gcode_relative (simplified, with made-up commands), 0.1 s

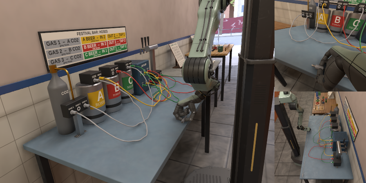R 225 88 799, 10 43 -90, 98 -19 2, 1, tips 23 42 128, 25 69 130, 8 54 75, -14 51 67. Base. Camera 130 1064 1309, 32 -90 -31, -95 -31 -9

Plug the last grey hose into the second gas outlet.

G91 G1 X0.2 Y0.0 Z4.9 A0.0 B0.0 C0.0 S0.0
